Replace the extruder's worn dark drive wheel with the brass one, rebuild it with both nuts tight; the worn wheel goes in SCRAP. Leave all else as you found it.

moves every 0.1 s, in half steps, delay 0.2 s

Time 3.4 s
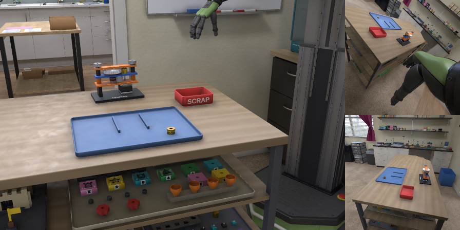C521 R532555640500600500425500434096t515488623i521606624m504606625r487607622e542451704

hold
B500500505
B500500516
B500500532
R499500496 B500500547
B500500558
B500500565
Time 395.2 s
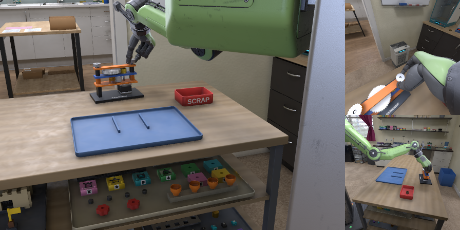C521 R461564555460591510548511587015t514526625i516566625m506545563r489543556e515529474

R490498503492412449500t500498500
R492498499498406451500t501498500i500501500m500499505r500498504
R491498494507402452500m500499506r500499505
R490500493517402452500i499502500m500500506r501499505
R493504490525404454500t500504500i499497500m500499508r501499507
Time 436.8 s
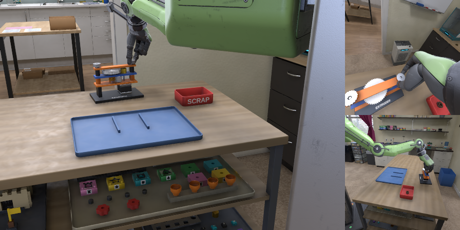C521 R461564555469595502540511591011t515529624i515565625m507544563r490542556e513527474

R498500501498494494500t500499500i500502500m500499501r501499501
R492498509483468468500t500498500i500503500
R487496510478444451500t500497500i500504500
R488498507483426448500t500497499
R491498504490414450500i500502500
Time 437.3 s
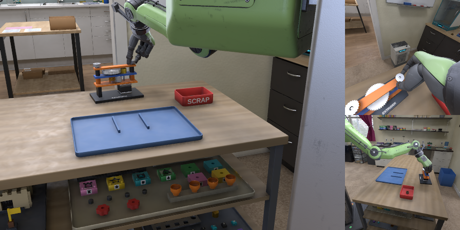C521 R462564555464593507545511589015t515526625i515567625m507544564r491542557e515529474

R492496499497406450500t500498500i500502500m500499504r500499504
R491498494507400450500m500500506r499499505
R490502493516400451500m499500506r499499506
R493504490525406454500t500505500i500496500m499500507r500499506
R496504488533412458500
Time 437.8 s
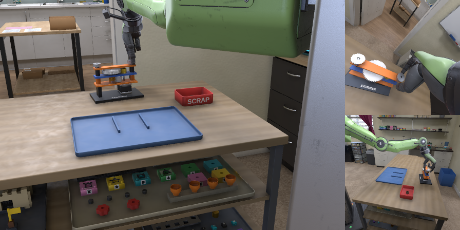C521 R461564555522598497462512592020t515522624i515571625m507544568r490541561e505519476

R499504486538420461500t500505500
R500506487543430468500t500504500i500501500
R500506490533450478500t500499500i500499500
R501502494517476490500t500503499i500494499m500500499r500501499
R499500498508492497500t500507498i501488498m500500497r500500498
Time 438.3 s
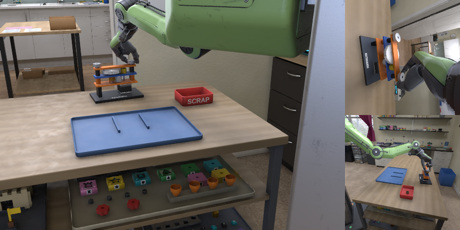C521 R460564555538579548414511549014t515528624i515570626m506543574r490540566e514533470

R500500500502498499500t501512497i502484496r500500497
Rm500500497r500500497
Rt501512497i502486496m500500497r500500497
Rm500500497r500500497
R500498500491512504500m500500497r500500497
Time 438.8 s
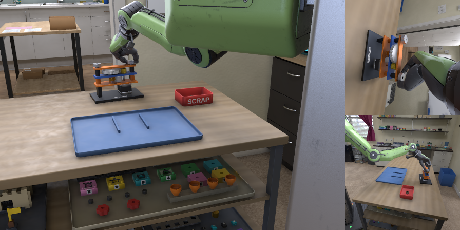C521 R460564555536572559409512540010t516531624i515567625m506543571r490540563e517536468

R499498506477530512500m500500497r500500497
R499498508466548521500
R500496510463560528500m500500497r500501498
R503496510465570534500
R506496511469578538500
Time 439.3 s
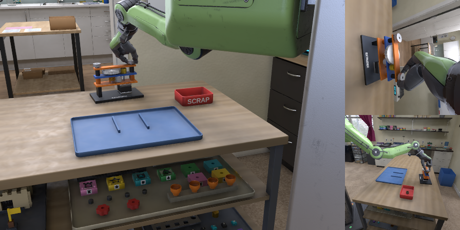C521 R460564555539586534421512561009t515531624i516567625m506543566r491540558e508527473

R507498510476582541500m500501499r499501499
R509498508484586542500
R511498504490588543500
R511500502497588542500m500501499r500501499
R510500500504582542500
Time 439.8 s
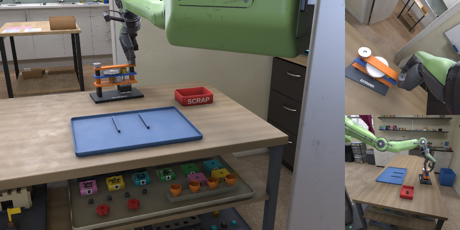C521 R460564556510599490481511597010t515530624i516566625m506544563r490542557e505518477

R510500497510576543500
R511502494515566544500
R511502494520552543500t502514496i501489497
R508502494516534535500t501507498i500495499
R505502496510516520500t500501500i500501500
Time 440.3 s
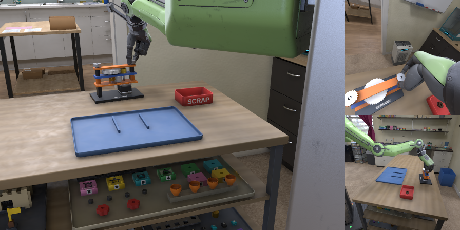C521 R461564555469595502541511591011t515529624i516565625m506545563r490543556e513527474

R498500501498494494500t500499500i500502500
R492498509483468468500t500498500i501503500
R487496510478444451500t500497499i500504500
R488496507483426448500i500502500
R490498503490414450500
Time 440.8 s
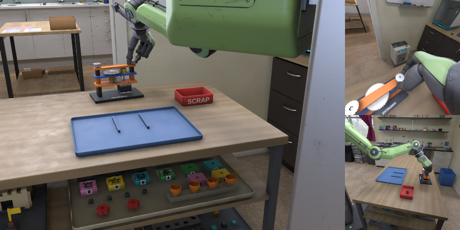C521 R461564556469595502540511591016t515525625i516567625m506545563r490543556e512525475

R492498499498404451500t500498500i500501500m500499505r500498504
R492498496508400451500i499502501m500499506r500497506
R491502492516402451500t500498501m500500506r500497507
R492502489525406454500t500504500i499497500m500500508r500500507
R494504489532412456500i500494500
